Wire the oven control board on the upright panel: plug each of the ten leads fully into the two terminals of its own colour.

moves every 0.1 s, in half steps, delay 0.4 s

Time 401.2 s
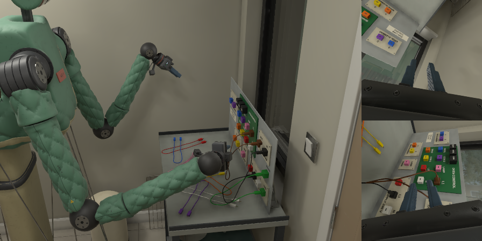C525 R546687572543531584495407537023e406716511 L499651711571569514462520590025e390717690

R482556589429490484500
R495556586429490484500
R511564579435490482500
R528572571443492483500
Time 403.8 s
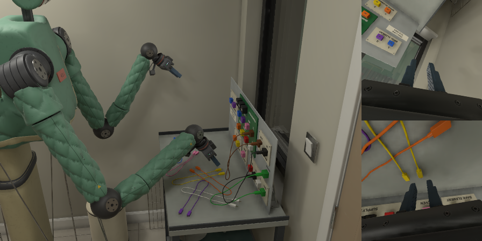C525 R542731614552584517470500595023e424710519 L500652712571569514462520590025e390717690

R500512498
R498504498
R498498498
hold
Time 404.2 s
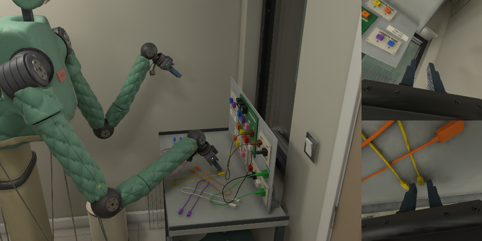C525 R545738614551584517468501595023e424710520 L500652712571569514462520590025e390717690

hold
R498496498502500500477
hold
hold
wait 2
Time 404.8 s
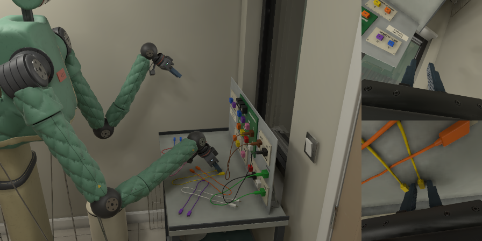C525 R545740614551584517468501595023e424710520 L500652712571569514462520590025e390717690

hold
hold
hold
R498486498
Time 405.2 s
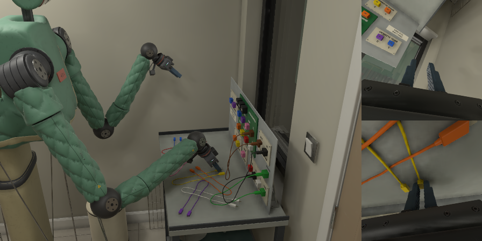C525 R545740614551584517468500595011e424710520 L500652712571569514462520590025e390717690

R498470498
R498446500
R497426506500502500500
R495420538500508500500
R494428572498516500500e538488576
R493446602498520500500
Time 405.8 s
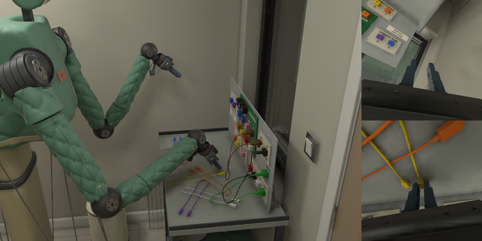C525 R545736614551584517468500595010e424710520 L500652712571569514462520590025e390717690

R496468610500522500500
R519486606500522500500
R545504584500518500500
R564514550
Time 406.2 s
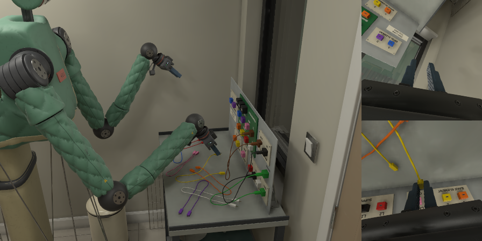C525 R544720625553584513476500597010e430708528 L499652712571569514462520590025e390717690

R567520516
R554512499502500498500
R534502497e531476513
R514498499
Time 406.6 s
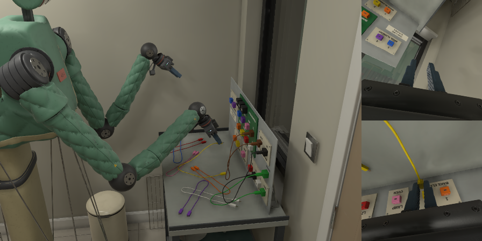C525 R551719646553584505490501600010e436704552 L500652712571569514462520590025e391717690

R502496498500500500500
R498496498
hold
hold
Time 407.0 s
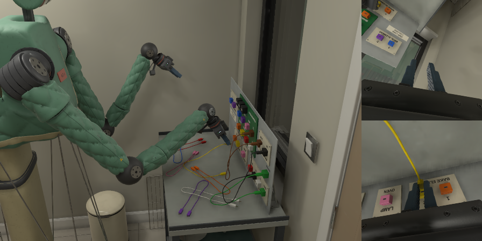C525 R561722647554584505490500600010e442699557 L500652711571569514462520590025e391717690

R501496492
R503494488
R505494490
R508496495
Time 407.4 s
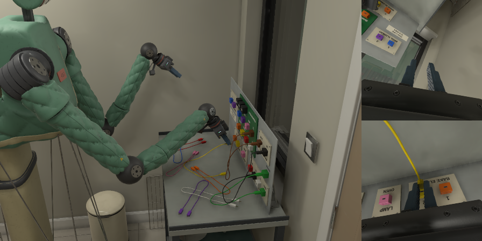C525 R561722648554584505490500600010e443699557 L499652712571569514462520590025e390717690

R508498499
R508496501
R508498499
R510500497500500498500
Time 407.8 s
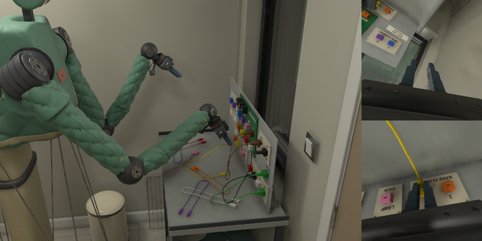C525 R562722646554584505490500600010e443698556 L500652712571569514462520590025e390717690

R510500497
R510498499500500498500
R516498499500502496500
R522498500
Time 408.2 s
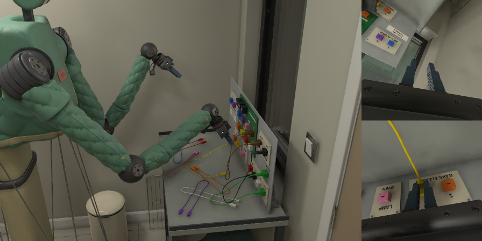C525 R565722646554584505490500600010e445697557 L500652712571569514462520590025e390717690

R526498498
R530498499
R530498499
hold
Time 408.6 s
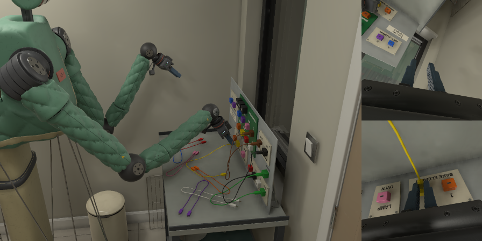C525 R566722647554584504491501600010e445697558 L499652712571569514462520590025e390717690

R512498497503500494500
R504498496
R500496496500500496500
R496496496500500498500
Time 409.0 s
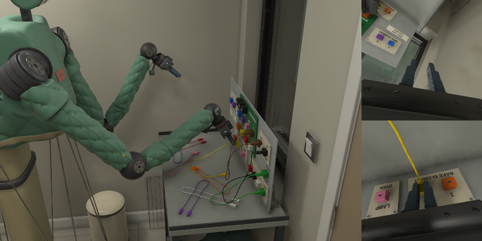C525 R567722647553585504491501600010e447695559 L499652712571569514462520590025e391717690

R496496496
hold
hold
R496496496500500500500
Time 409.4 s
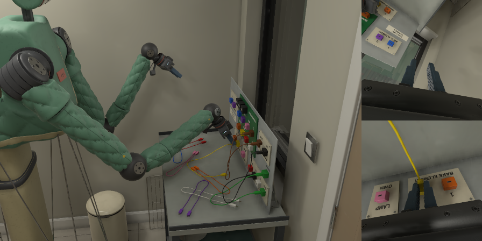C525 R567722647554584505491500600010e446696559 L500652712571569514462520590025e391717690

R496496498
hold
hold
hold
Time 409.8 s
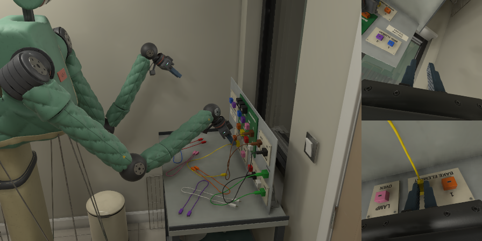C525 R567722647554584505491500600010e446696558 L500652712571569514462520590025e391717690

R496496498500500500513
hold
hold
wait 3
R498496498
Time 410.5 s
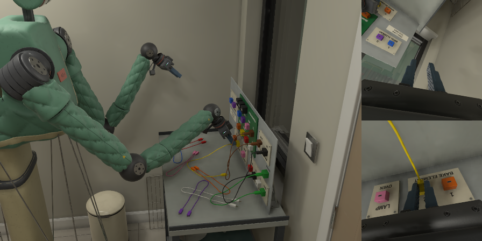C525 R567722647554584505491500600012e446696558 L500652712571569514462520590025e390717690

R490490495
R480484494
R465470491
R449456486
R437448466500498500500
